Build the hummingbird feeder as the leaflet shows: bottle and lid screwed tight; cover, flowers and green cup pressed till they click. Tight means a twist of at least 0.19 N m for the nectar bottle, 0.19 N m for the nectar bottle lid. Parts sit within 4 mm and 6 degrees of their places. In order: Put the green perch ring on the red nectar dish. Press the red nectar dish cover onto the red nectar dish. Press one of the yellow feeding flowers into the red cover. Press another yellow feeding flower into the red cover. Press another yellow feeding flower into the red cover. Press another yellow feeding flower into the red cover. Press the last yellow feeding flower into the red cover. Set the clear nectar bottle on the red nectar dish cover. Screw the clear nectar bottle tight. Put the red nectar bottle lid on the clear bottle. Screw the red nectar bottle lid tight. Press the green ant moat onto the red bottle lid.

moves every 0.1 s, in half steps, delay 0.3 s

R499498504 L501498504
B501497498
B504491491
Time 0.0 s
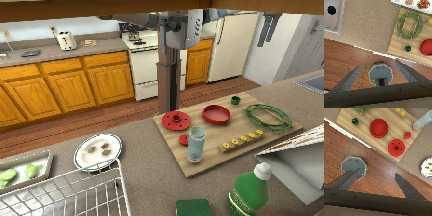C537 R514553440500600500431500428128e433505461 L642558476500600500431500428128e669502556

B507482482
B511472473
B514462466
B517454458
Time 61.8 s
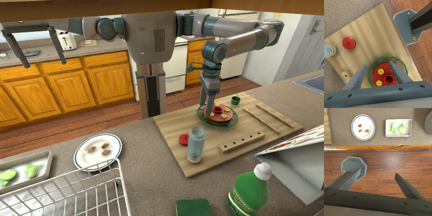C537 R379553403500600500403500478128e323505464 L546608389500600500495500600082e617535437

L454494421498404500500
L455494425498402500500e428498450
L458494428498402500500e429496452
L461494433498402500500e432496459
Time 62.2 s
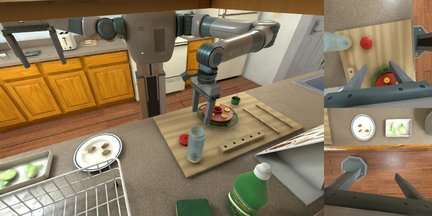C537 R379553403500600500403500478128e323505464 L539608377500600500457500590082e607535428

L464494439498404500500e438498464
L468494446498404500500
L472496453498404500500
L476496463498410500500
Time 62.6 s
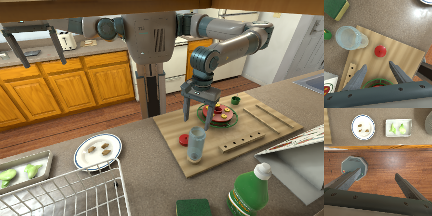C537 R379553403500600500403500478128e323505464 L532607365500600500418500557082e597535421

L480498470500422500500
L484496477500442500500
L489496482500464500500
hold
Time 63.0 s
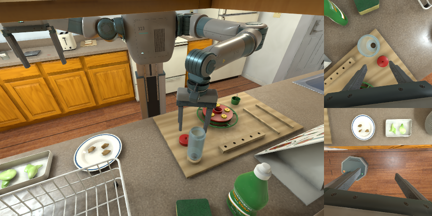C537 R379553403500600500403500478128e323505464 L527607357500600500400500510082e589535417

hold
hold
hold
L504498491498500500500
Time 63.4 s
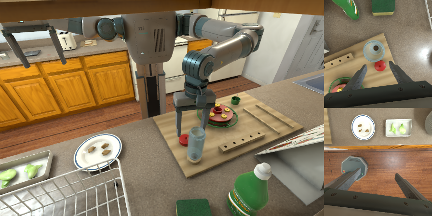C537 R379553403500600500403500478128e323505464 L525606353500600500401500484082e585535415

L507500478
L509500459
L511500446e459498483
L511498442
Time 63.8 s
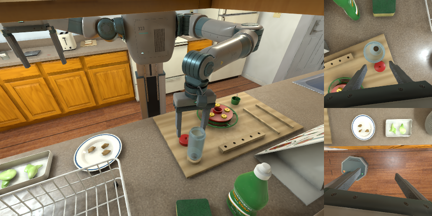C537 R379553403500600500403500478128e323505464 L525606352500600500401500483082e584535415

L511498446
L510496456
L508498467
hold
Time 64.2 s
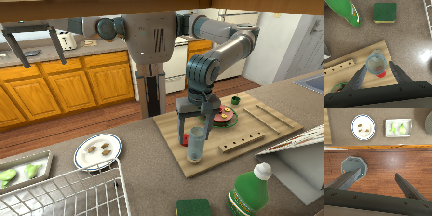C537 R379553403500600500403500478128e323505464 L527607344500600500401500483082e580535413

hold
hold
L502496501500498500460
L502496501500498500460
